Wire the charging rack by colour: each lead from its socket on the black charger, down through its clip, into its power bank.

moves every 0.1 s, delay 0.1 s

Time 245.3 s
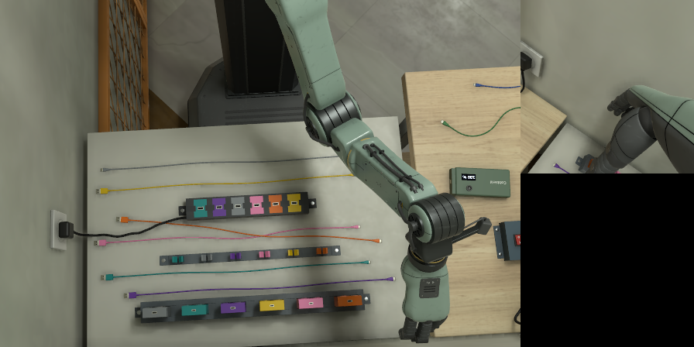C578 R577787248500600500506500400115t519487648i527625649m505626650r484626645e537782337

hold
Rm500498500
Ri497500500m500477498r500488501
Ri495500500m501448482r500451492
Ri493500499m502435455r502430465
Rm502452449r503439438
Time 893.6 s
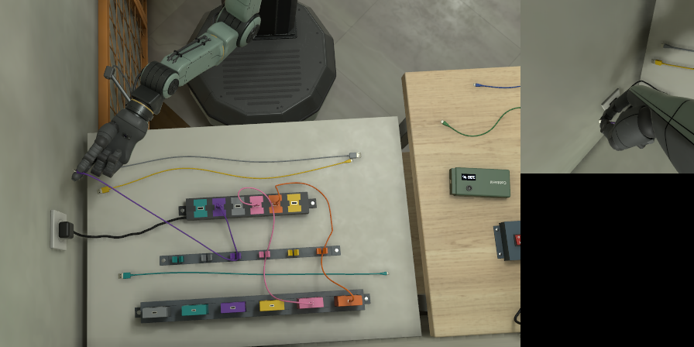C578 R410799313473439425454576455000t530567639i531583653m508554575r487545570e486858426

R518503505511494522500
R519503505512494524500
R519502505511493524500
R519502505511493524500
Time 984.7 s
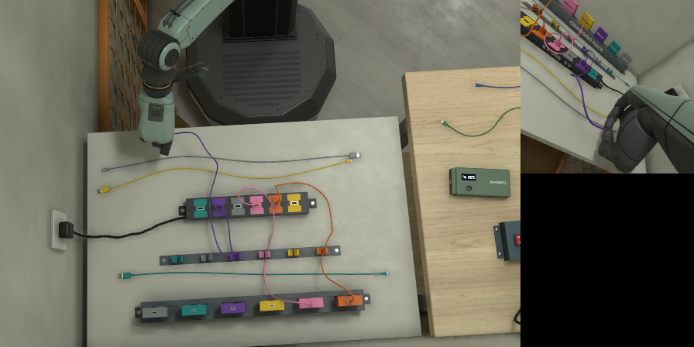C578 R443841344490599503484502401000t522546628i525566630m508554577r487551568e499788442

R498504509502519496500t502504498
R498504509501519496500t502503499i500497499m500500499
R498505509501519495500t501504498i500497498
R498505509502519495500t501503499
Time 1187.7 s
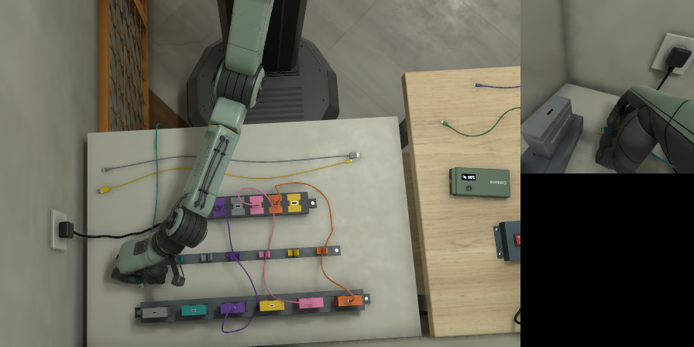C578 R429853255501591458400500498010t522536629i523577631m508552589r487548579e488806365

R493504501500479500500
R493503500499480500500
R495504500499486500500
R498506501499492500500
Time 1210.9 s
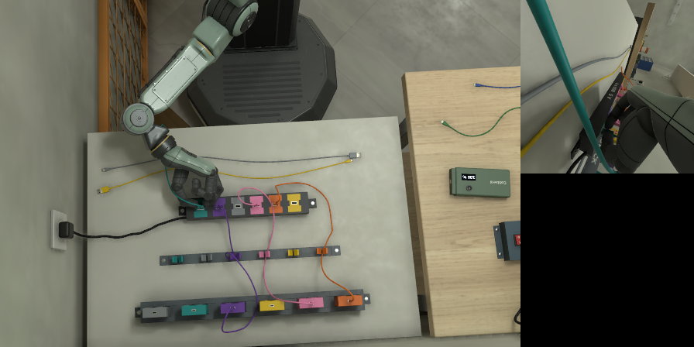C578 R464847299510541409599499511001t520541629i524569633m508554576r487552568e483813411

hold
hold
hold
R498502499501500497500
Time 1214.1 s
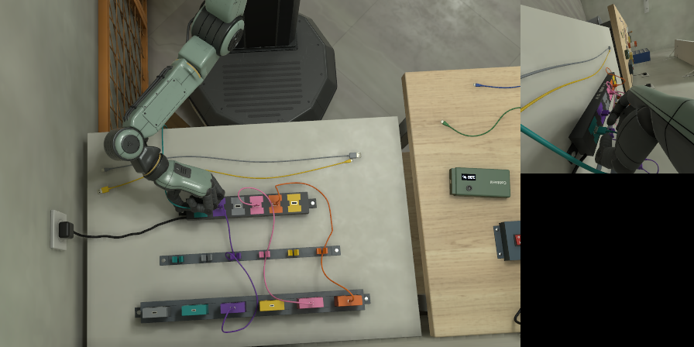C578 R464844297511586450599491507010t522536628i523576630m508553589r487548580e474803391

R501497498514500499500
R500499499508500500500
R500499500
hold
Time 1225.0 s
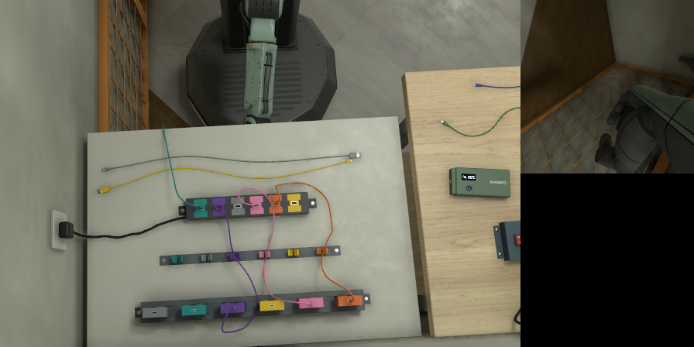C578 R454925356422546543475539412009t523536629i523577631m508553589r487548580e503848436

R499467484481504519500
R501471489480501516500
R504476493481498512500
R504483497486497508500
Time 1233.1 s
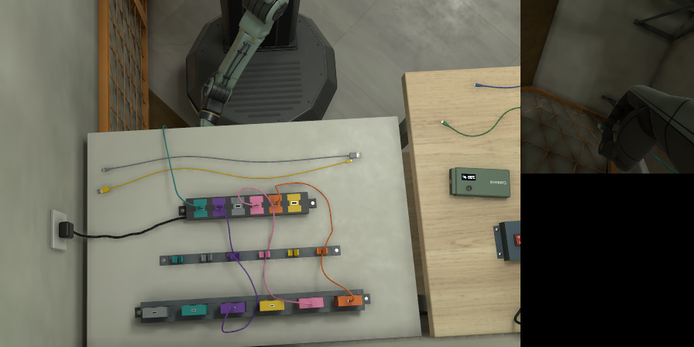C578 R440932340417531453547493412000t522547628i525564630m508554576r487551567e506848439

R498496488511510489500
R498494490511508489500
R500493493512506488500
R501492497513506488500
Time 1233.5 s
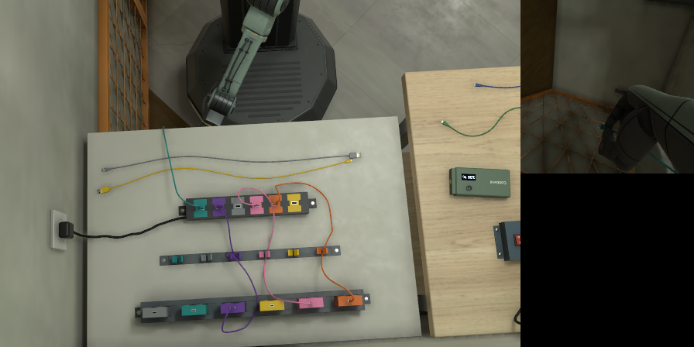C578 R439930336420552471535502406000t522547628i525564630m508554576r487551567e507848442

R501490501513505488500
R503489505514504487500
R504488510514503485500
R504486514513503485500
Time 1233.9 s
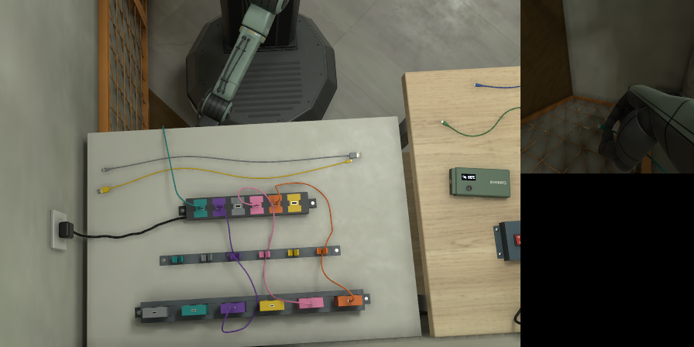C578 R441926339431572489530515406000t522547628i525564630m508554576r487551567e507848443

R505484518513502484500
R506482523513501483500
R506479527512501482500
R506476530510501481500
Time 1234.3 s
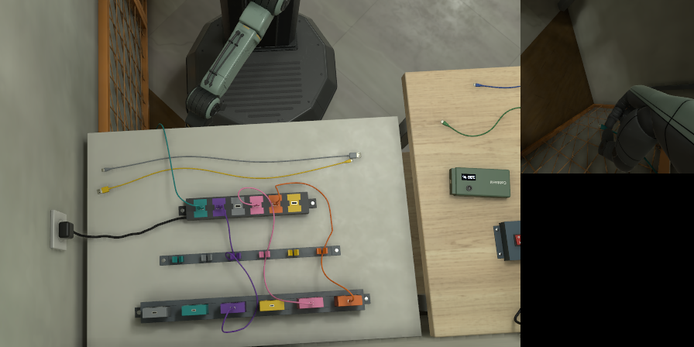C578 R445919350452587504534523409000t522546628i525564630m508554576r487551567e508848442

R507472533508501480500
R507468536506502480500
R506463536504503480500
R504457534501504481500
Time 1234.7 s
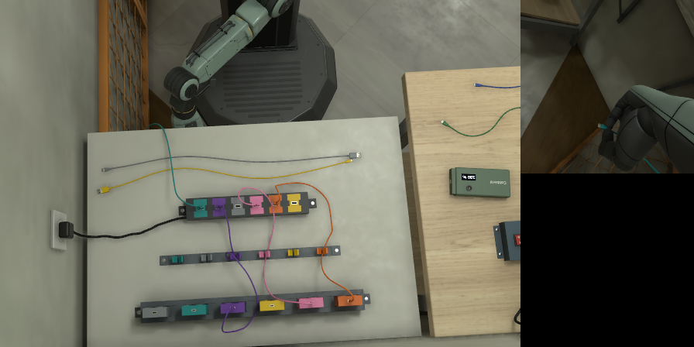C578 R450904365479597511539518410000t522546628i525564630m508554576r487551567e509848441

R502453529498506483500
R502450523496509487500
R501447514495511491500
R501446505495513494500
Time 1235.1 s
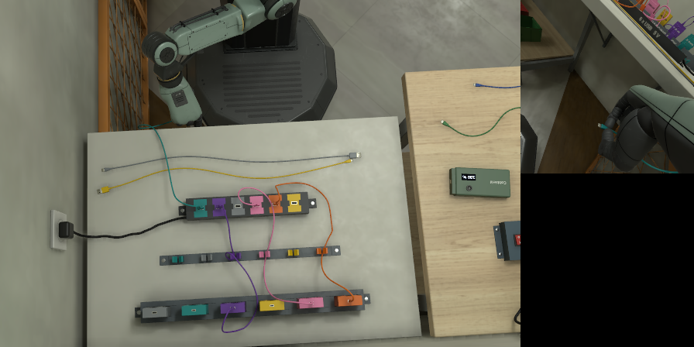C578 R453882375500600504531504405000t522546628i525564630m508554576r487551567e510848440

R502447495496514496500
R505450486498516497500
R507455478500517497500
R509462471501518496500
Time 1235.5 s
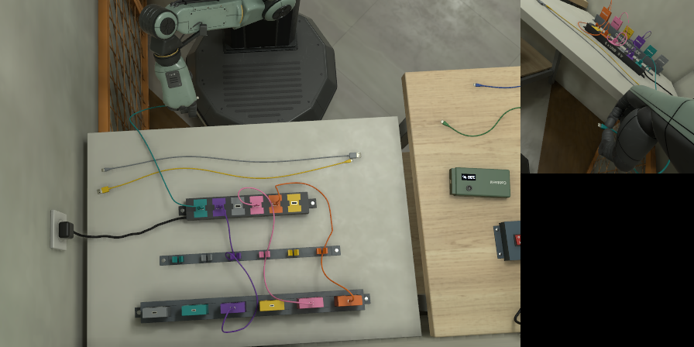C578 R455862371504600499512499401000t522546628i525564630m508554576r487551567e507848438

R511469464502518496500
R512476461502519497500
R512481460502519498500
R512483459502519499500
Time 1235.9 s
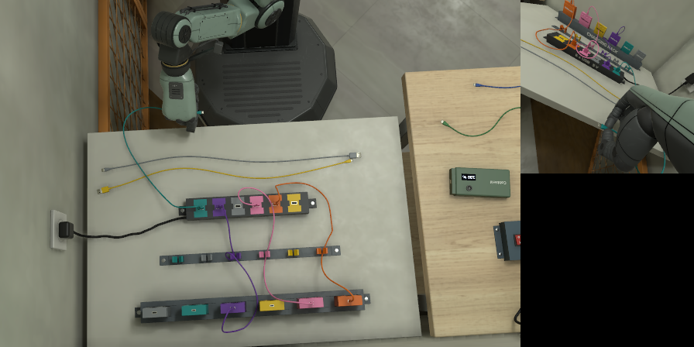C578 R460849355509600502484503401000t522546628i525564630m508554576r487551567e498848430

R511482458500520500500
R510480457498522502500
R507477455495524503500
R504474453493526504500
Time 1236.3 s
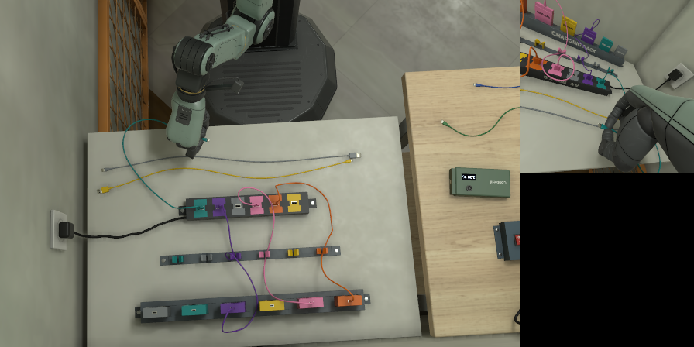C578 R464840336507600499453502412000t522546628i525564630m508554576r487551567e495846416

R498475451494528504500
R493479449495528503500
R489486450497526502500
R487493451499524502500
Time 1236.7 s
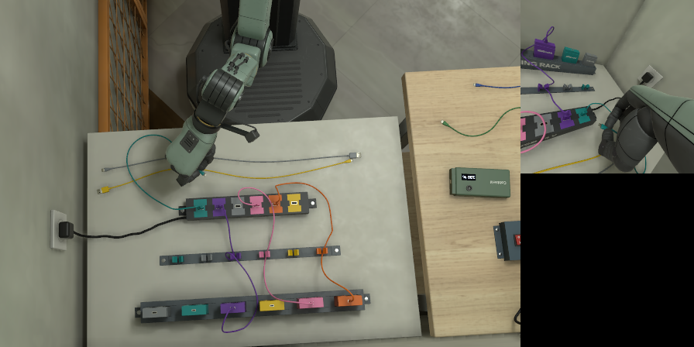C578 R463830313500599489421494439000t522546628i525564630m508554576r487551567e495839394

R486499454501522502500
R486503459503519502500
R486507462504516501500
R487510466504514501500
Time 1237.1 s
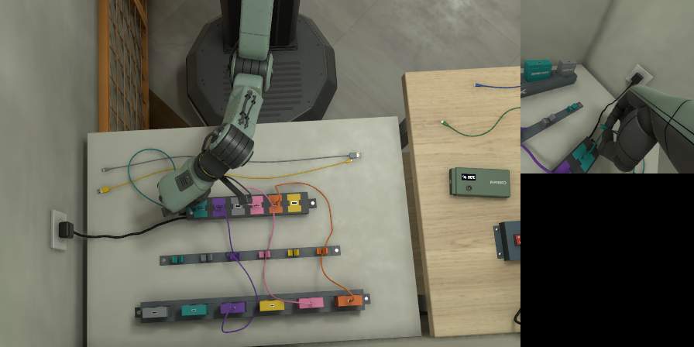C578 R457830294495600494406493467000t522546628i525564630m508554576r487551567e495828376

R488512469504513501500
R489514471504512500500
R491516473504510500500
R492519475504510499500
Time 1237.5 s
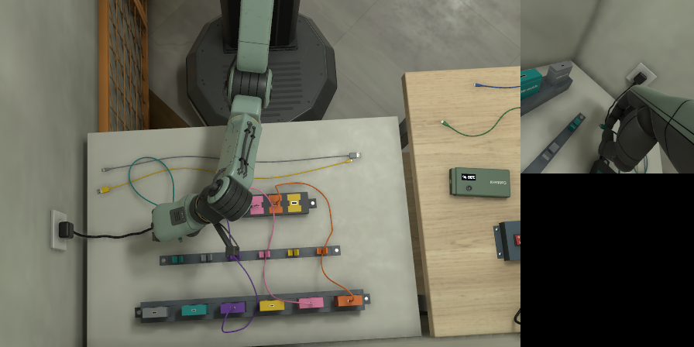C578 R452836278494600502401495487000t522546628i525564630m508554576r487551567e494817363

R493521478503509498500
R494521481502509498500
R496519486502507498500
R498515490501505499500
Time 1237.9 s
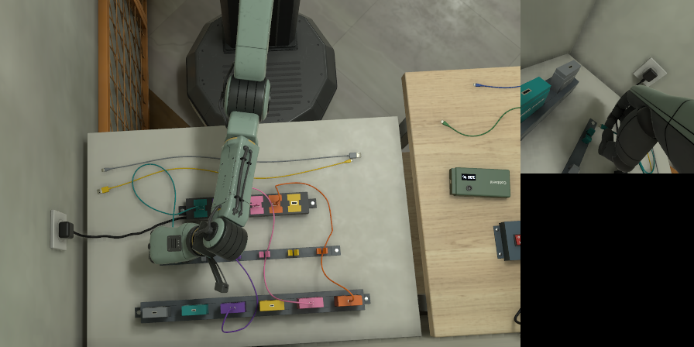C578 R450843270497600507400497499000t522546628i525564630m508554576r487551567e493805353

R499512492500503499500
R500509491
R500506493
R500503497
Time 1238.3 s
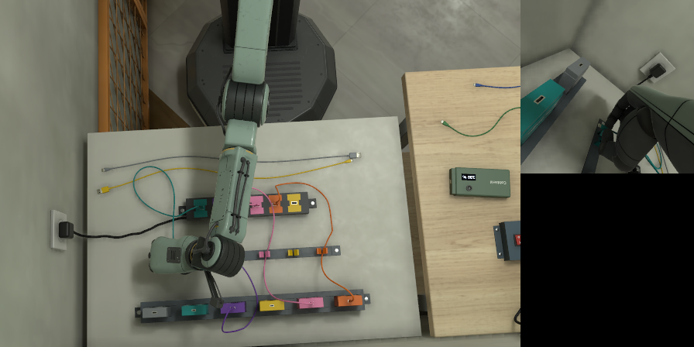C578 R450848266498600508400498503000t522546628i525564630m508554576r487551567e492800350

R500501500
hold
Rr499499502
Rr499499503
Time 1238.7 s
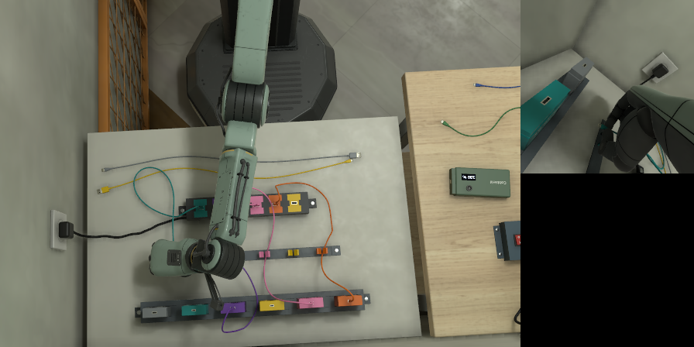C578 R450848266498600508400498503000t522546628i525564630m508554576r487551567e492800350

hold
Rr499499503
Rr499499503
Rr499500503
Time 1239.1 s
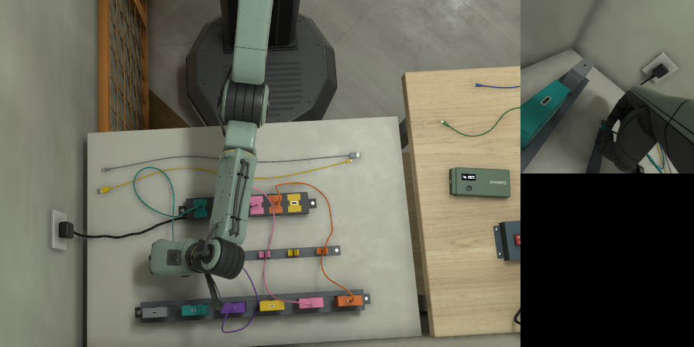C578 R450849266499600508400498503000t522546628i525564630m508554576r485549571e492801350

Rr499500503
Rr499500503
Rr500500503
Rr500500503
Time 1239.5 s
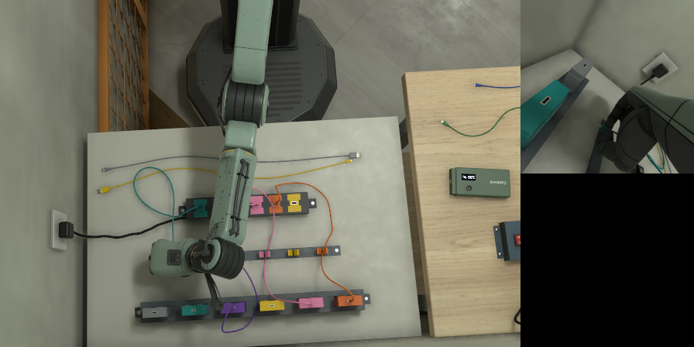C578 R450849266499600508400498503000t522546628i525564630m508554576r484549575e492801350

Rr500500503
Rr500500503
Rr500500503
Rr501499502
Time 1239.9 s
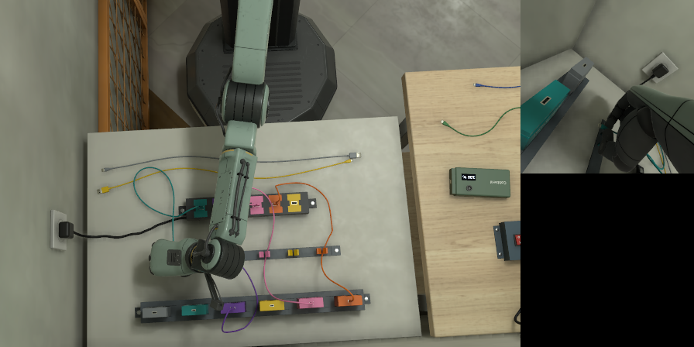C578 R450849266499600508400498503000t522546628i525564630m508554576r484549579e492801350

Rr501500503
Rr501501504
Rr500500504
Rr499501504
Rr499501504
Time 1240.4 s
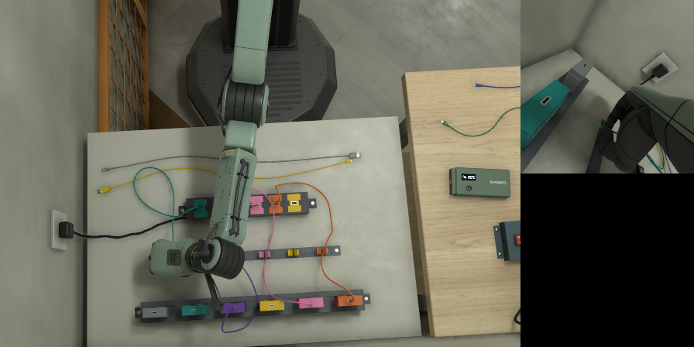C578 R450849266499600508400498503000t522546628i525564630m508554576r485549584e492801350

Rr499501504
Rr500501504
Rr500501504
Rr501501504
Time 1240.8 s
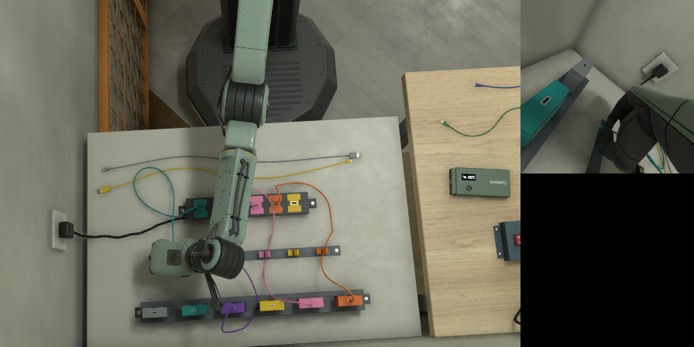C578 R450849266499600508400498503000t522546628i525564630m508554576r484551589e492801350

Rr500501504
Rr500502504
Rr500502504
Rr500500502
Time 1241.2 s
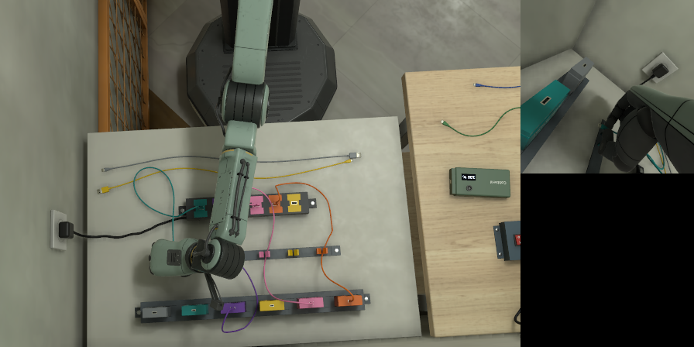C578 R450849266499600508400498503000t522546628i525564630m508554576r484552594e492801350

Rr501497500
Rr500502504
Rr500502504
Rr500502504
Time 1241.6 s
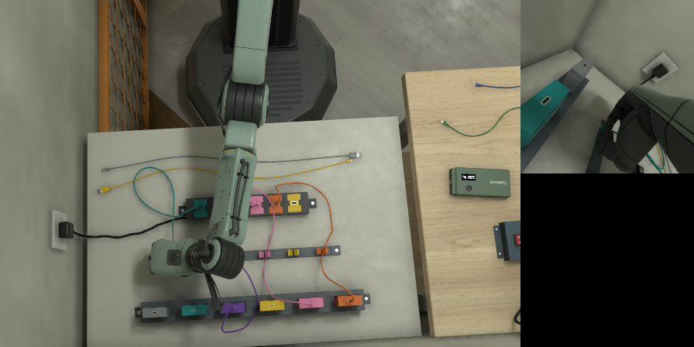C578 R450849266499600508400498503000t522546628i525564630m508554576r485553598e492801350

Rr500502504
Rr500502504
Rr500502504
Rr500503504
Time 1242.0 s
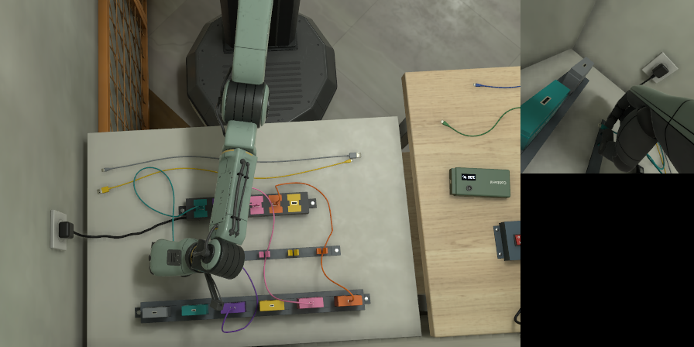C578 R450849266499600508400498503000t522546628i525564630m508554576r485555602e492801350

hold
hold
Rr500497500
hold
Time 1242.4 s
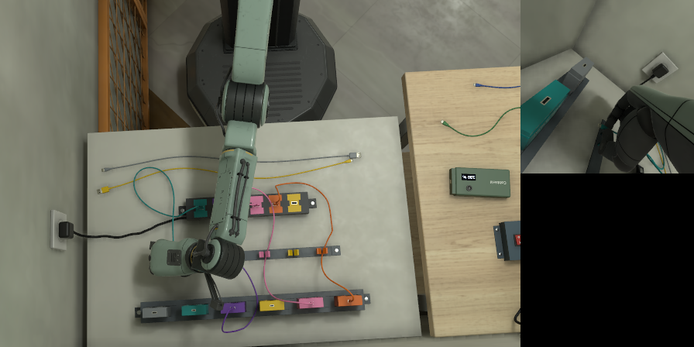C578 R450849266499600508400498503000t522546628i525564630m508554576r485558605e492801350

hold
Rr501497500
Rr501497500
Rr501497500
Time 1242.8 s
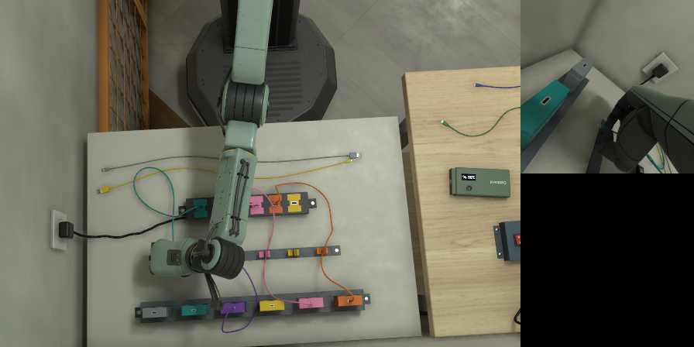C578 R450849266499600508400498503000t522546628i525564630m508554576r485553605e492801350

Rr500497500
hold
hold
Rr500498501
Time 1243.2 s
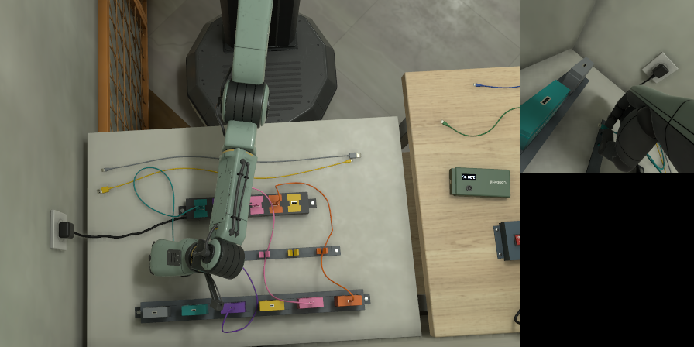C578 R450849266499600508400498503000t522546628i525564630m508554576r486549606e492801350

Rr500503504
hold
Rr500503504
Rr499503504
Rr499503504
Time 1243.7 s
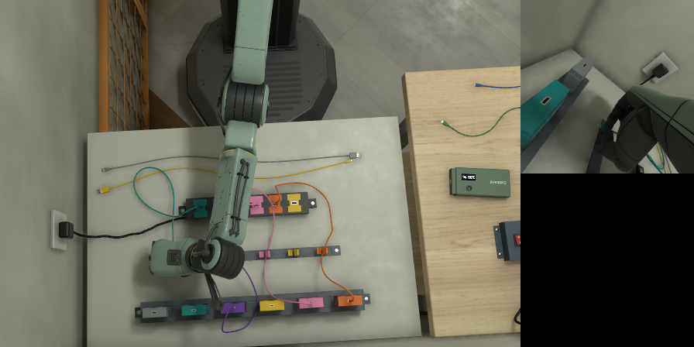C578 R450849266499600508400498503000t522546628i525564630m508554576r486552610e492801350

Rr500503504
Rr501504504
hold
hold
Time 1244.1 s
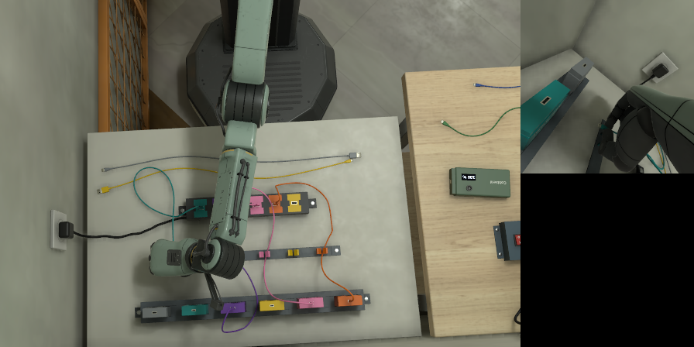C578 R450849266499600508400498503000t522546628i525564630m508554576r485557615e492801350

Rr500497500
Rr500499501
hold
Rr500501502
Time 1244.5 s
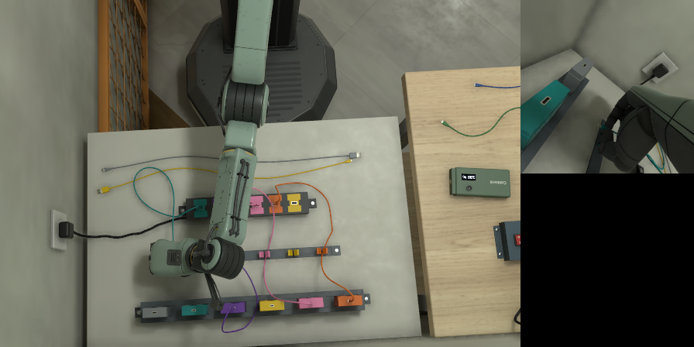C578 R450849266499600508400498503000t522546628i525564630m508554576r485556616e492801350

hold
Rr500500502
Rr500500502
hold
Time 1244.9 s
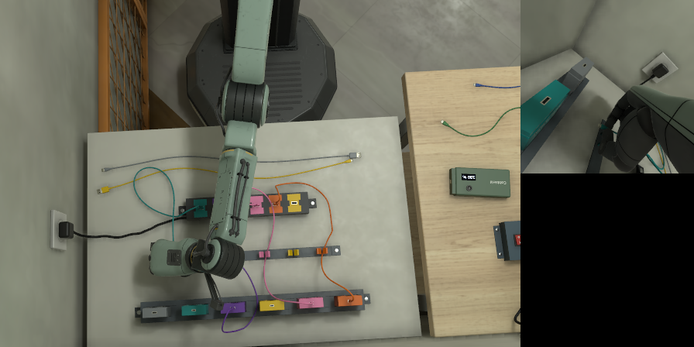C578 R450849266499600508400498503000t522546628i525564630m508554576r485556619e492801350

hold
R501504499496502500500
R501507498492503500500
R502510498492504499500
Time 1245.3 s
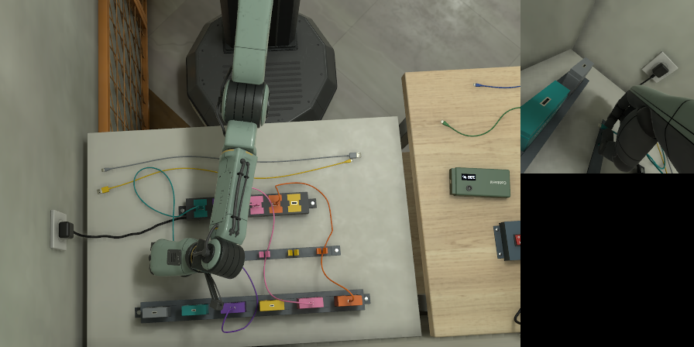C578 R450850266499600504400498505000t522546628i525564630m508554576r485556620e493803352

R501510498493504499500
R500509499495502500500
R500507500
R500507500500500500500
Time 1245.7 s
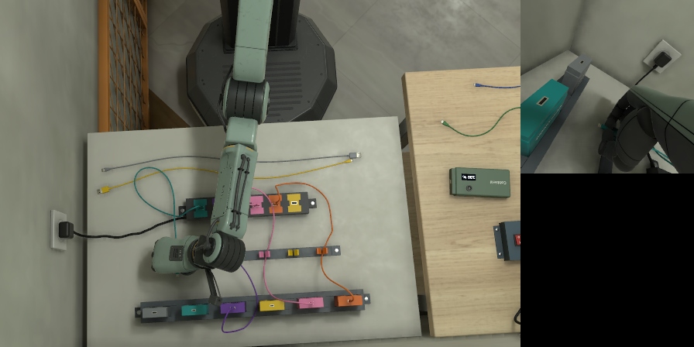C578 R451854264499600494400500509000t522546628i525564630m508554576r485556620e493807354

R500506500
R501504500
R501504500
R501504500
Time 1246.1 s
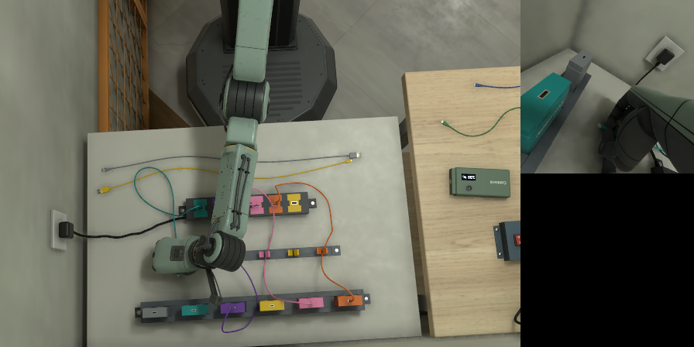C578 R451856264499600495400500509000t522546628i525564630m508554576r485556620e493806354

hold
hold
R500500500
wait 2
R501500500
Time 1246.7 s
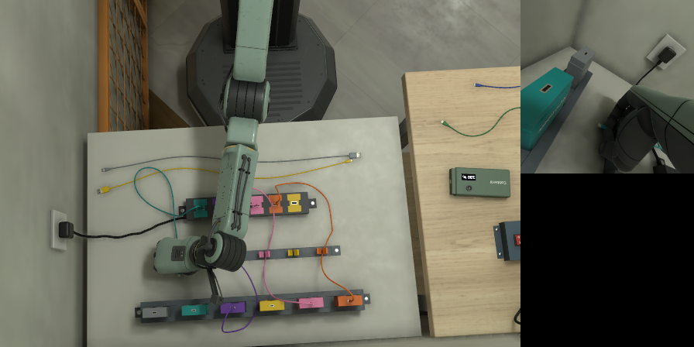C578 R451857264499600495400500509000t522546628i525564630m508554576r485556620e493807354

R502500500
R503500500500499499500
R503500500i501494497r500501502
R503500500500499500500
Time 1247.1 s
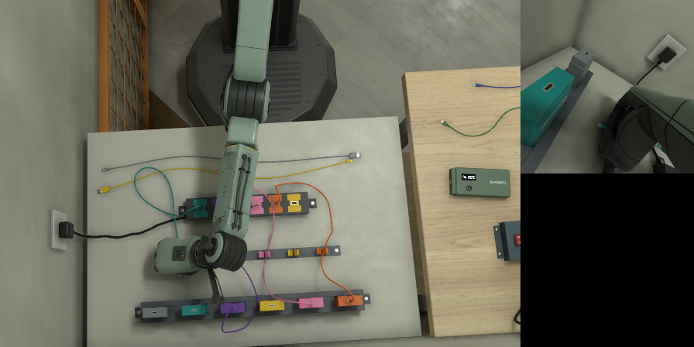C578 R452857264500600495400500508000t522546628i525564631m508554576r485557621e493807354

R503500500r500501502
R502501500i501494497r500501502
Rr500501502
Ri501496498r500501502
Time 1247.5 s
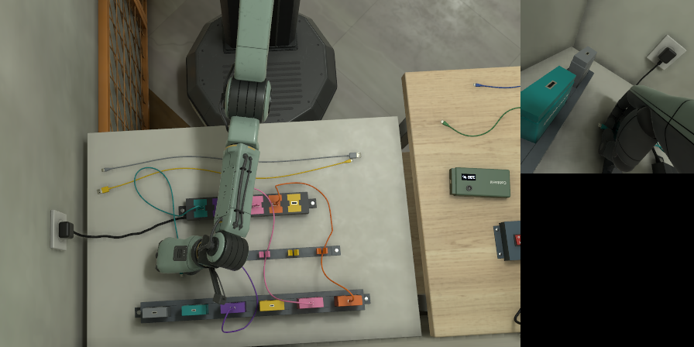C578 R452857264500600495400500507000t522546628i525564631m508554576r485558623e494807355

hold
Rt500501500i500498499m500498514r501490482
Rt501503498i501495497m500498511r501490456
Rt501507497i501492496m500499506
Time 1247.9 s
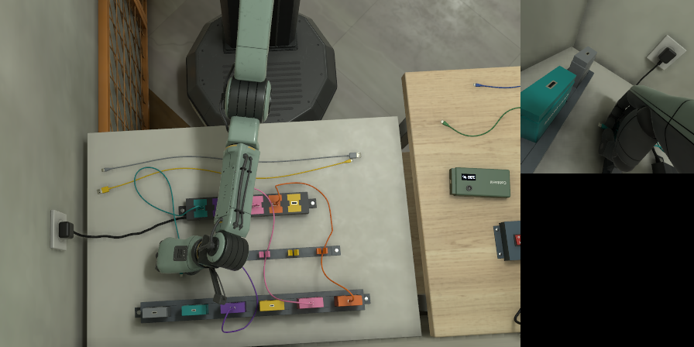C578 R453856264500600495400500507000t522546628i525565631m508552585r486547592e494807354

Rt502509496i502490495m500500497
Ri502491495
Rm500500496r500500496
Rm500500496
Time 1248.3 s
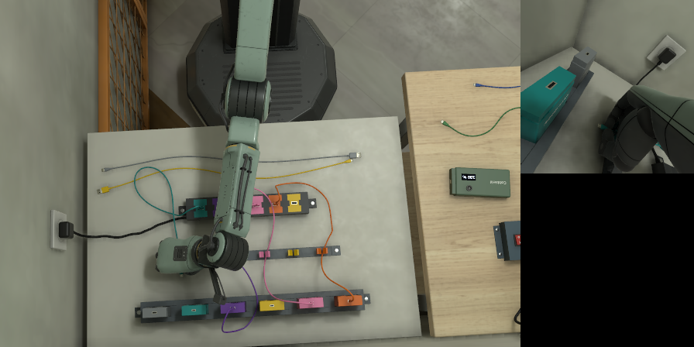C578 R452857264500600495400500507000t522547628i526564631m508552581r486548578e494807354

Rt501508496r500500496
Rm500500497r500500496
hold
Rm500501497r500501497
